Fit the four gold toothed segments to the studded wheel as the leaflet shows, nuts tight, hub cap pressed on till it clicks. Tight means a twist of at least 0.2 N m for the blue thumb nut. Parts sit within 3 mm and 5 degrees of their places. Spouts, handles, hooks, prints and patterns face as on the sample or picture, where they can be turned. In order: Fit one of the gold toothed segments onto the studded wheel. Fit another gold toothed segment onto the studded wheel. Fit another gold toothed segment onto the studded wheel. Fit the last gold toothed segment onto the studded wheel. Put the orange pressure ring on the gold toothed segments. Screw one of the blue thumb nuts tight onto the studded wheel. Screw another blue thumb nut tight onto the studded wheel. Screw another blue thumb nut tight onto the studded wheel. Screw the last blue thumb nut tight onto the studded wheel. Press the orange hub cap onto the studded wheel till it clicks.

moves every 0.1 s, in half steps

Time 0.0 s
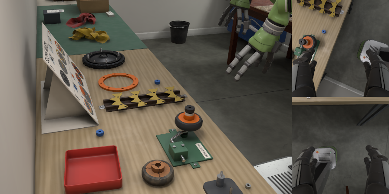C529 R601606607479597490467503595126t518426647i518574647m482574647r482426647e677581587 L584606482475595520580508560126t518574647i518426647m482426647r482574647e666580488

R502498500 L502498500
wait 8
L505500497
Rt500506500i500494500m500494500r500506500 L513500487500496500500
Rt500512500i500489500m500489500r500511500 L525500473500490500500
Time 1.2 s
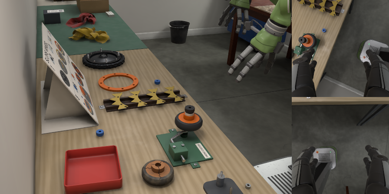C529 R601606607479597490467503595125t518429647i518570647m482570647r482430647e677581587 L585606480475595519578508562126t518574647i518426647m482426647r482574647e667580488

Ri500489500m500489500r500511500 L539498455498486498500
Rt500509499i500489499m500489499r500511499 L550498442498482498500
Rt500506500i500489500m500489500r500511500 L556498435498478498500
Rt500505500i500489500m500489500r500511500 L558500433498476498500
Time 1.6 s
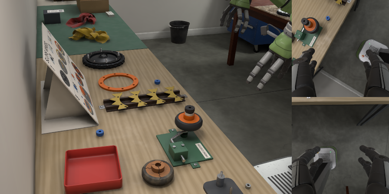C529 R601606607479597490467503595099t518441647i518556647m482556647r482444647e677581587 L596606467474595515569508572126t518574647i518426647m482426647r482574647e674582486

Rt500506500i500488500m500488500r500512500 L559500431498478498500
R502500500t500507500i500489499m500489499r500511499 L559500431498478498500
Rt500508500i500489494m500489494r500511494 L556500433498476498500
Rt500508500i500488488m500488488r500512488 L556500433498476498500
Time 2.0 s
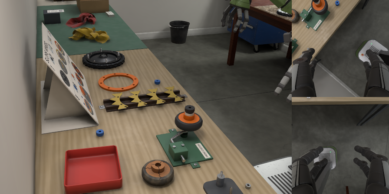C529 R601606607479597490467503595076t518450647i518542644m482542644r482458644e677581587 L608606452473596510555507583126t518574647i518426647m482426647r482574647e681583484

Rt500508498i500487485m500487485r500513485 L558500433498478498500
Rt500509495i500489489m500489489r500511489 L558498433498478498500
Rt500509491i500490494m500490494r500510494 L558500433498478498500
Rt500510488i500497498m500497498r500503498 L557500431498478500500
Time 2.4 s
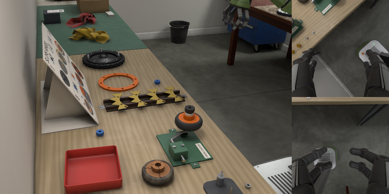C529 R601606607479597490467503595050t518461640i518528631m482528631r482472631e677581587 L621606437472596505540507591126t518574647i518426647m482426647r482574647e685583481

Rt500511489i500495500m500495500r500505500 L556500433500476500500
Rt500510492 L558500433500476500500
Rt500508496 L558500433498478500500
Rt500499501i500495498m500495498r500505498 L558498433498478500500
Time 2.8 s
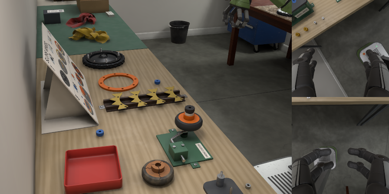C529 R601606607479597490467503595036t518472631i518525631m482525631r482475631e677581587 L631606423471596501526507596126t518574647i518426647m482426647r482574647e688584478

Rt500503500i500500499m500500499r500500499 L558498433498476502500
Ri500501500m500501500r500499500 L558498433498476502500
Ri500502501m500502501r500498501 L556498433498478502500
L556500435500478502500
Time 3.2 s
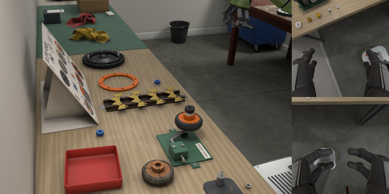C529 R601606607479597490467503595033t518475631i518524630m482524630r482476630e677581587 L645606406470595494507508599126t518574647i518426647m482426647r482574647e691583473

L555500437500478502500
L552498440498480502500
L541498454498484502500
L527498471500488502500
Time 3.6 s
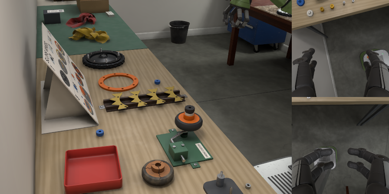C529 R601606607479597490467503595033t518475631i518524631m482524631r482476631e677581587 L655606394469595490493508599126t518574647i518426647m482426647r482574647e693582467

L513498487
hold
hold
hold
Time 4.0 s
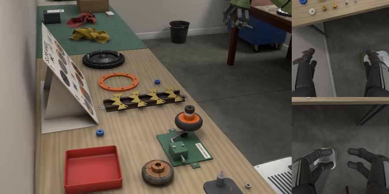C529 R601606607479597490467503595033t518475631i518524631m482524631r482476631e677581587 L655606393469595490491508599126t518574647i518426647m482426647r482574647e693582466

hold
L503498503
R503498503 L503496505
hold
hold
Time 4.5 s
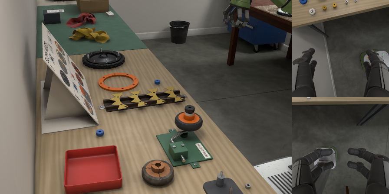C529 R602606607479597490467503595033t518475631i518524631m482524631r482476631e677581587 L656606393469595490491508599126t518574647i518426647m482426647r482574647e694582466

L502498502
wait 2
R502500502 B504499500
B510497499
B517494498
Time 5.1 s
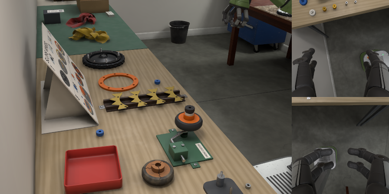C529 R600605607478597490468503595033t518475631i518524631m482524631r482476631e676581587 L654606393469595490492508599126t518574647i518426647m482426647r482574647e692582466

B524492498
B531490498
R491504502 B538488497
B543486496
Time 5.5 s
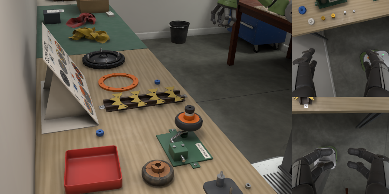C529 R585606608478597490468503595033t518475631i518524631m482524631r482476631e662581587 L637606393469595490492508599126t518574647i518426647m482426647r482574647e677582465

B547485496
B551483496
B555482495
B557481495
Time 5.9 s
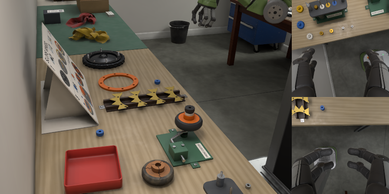C529 R561606608478597490470503595033t518475631i518524631m482524631r482476631e640581587 L610606394469595490494508599126t518574647i518426647m482426647r482574647e653582465

B559481495
B561481495
B561481495
B560480495
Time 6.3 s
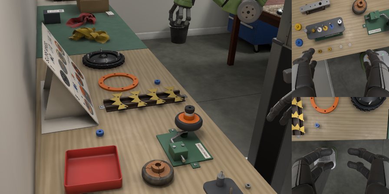C529 R534606610478597491471503596033t518475631i518524631m482524631r482476631e612581587 L580606394469595491495508600126t518574647i518426647m482426647r482574647e624582465

B557481495
B556482495
B552483495
B548484496
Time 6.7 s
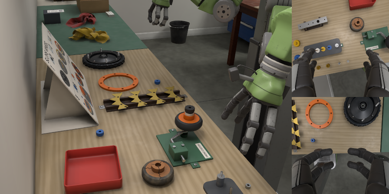C529 R510606612478597491473503596033t518475631i518524631m482524631r482476631e587581588 L552606395469595491497508600126t518574647i518426647m482426647r482574647e597582465

B543486496
B538488497
B532490497
B526492498
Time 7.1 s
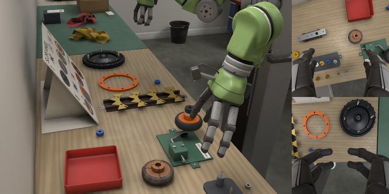C529 R494606613478597491474503596033t518475631i518524631m482524631r482476631e570581588 L534606396469595492498508600126t518574647i518426647m482426647r482574647e579582466

B520494498
B513496499
hold
hold
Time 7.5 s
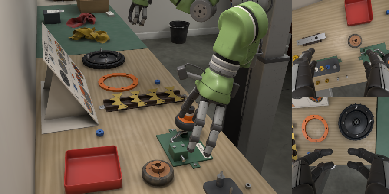C529 R489606613478597491474503596033t518475631i518524631m482524631r482476631e564581588 L529606396469595492498508600126t518574647i518426647m482426647r482574647e572582466

hold
hold
hold
hold
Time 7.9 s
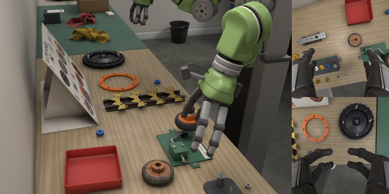C529 R490606613478597491474503596033t518475631i518524631m482524631r482476631e564581588 L530606396469595492498508600126t518574647i518426647m482426647r482574647e572582466

hold
hold
hold
hold
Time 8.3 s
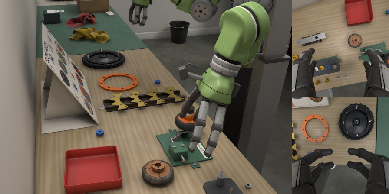C529 R489606613478597491474503596033t518475631i518524631m482524631r482476631e564581588 L529606396469595492498508600126t518574647i518426647m482426647r482574647e572582466

R495510491502492500500
R485524479502482498500
R473542465505470497500
R465554454507460497500
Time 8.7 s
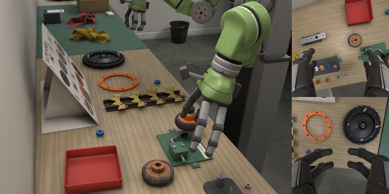C529 R485613607481598491458501591033t518475631i518524631m482524631r482476631e563583590 L530606396469595492498508600126t518574647i518426647m482426647r482574647e572582466

R461560437507452497500
R465556426506448499500
R477544413506446499500
R489532403506444499500
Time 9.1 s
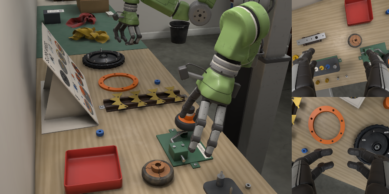C529 R479624590488599490426497568033t518475631i518524631m482524631r482476631e560586592 L529606396469595492498508600126t518574647i518426647m482426647r482574647e572582466

R496520396506444499500
R498514394507446497500
R500512395505448497500
R500512395502448498500
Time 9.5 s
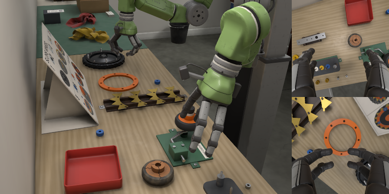C529 R478628567494599492406496533033t518475631i518524631m482524631r482476631e554587592 L529606396469595492498508600126t518574647i518426647m482426647r482574647e572582466

R500512395504446499500
R502510395504446499500
R502510395504448499500
R502510395504448499500
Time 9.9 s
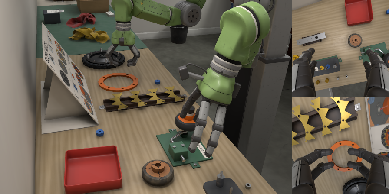C529 R478630544497600496400497494033t518475631i518524631m482524631r482476631e545586587 L529606396469595492498508600126t518574647i518426647m482426647r482574647e572582466

R501510393504446499500
R500512395504448499500
R501514401504454499500
R500518409502464498500
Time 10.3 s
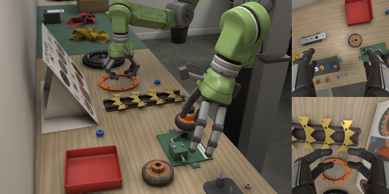C529 R478634521500600500409500459033t518475631i518524631m482524631r482476631e535583575 L529606396469595492498508600126t518574647i518426647m482426647r482574647e572582466

R502522425500478500500
R503526444
R501526470
R500522488
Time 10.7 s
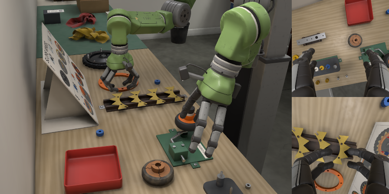C529 R478640510500600501412500453033t518475631i518524631m482524631r482476631e531581567 L529606396469595492498508600126t518574647i518426647m482426647r482574647e572582466

hold
R502502502498500500500
hold
hold
hold
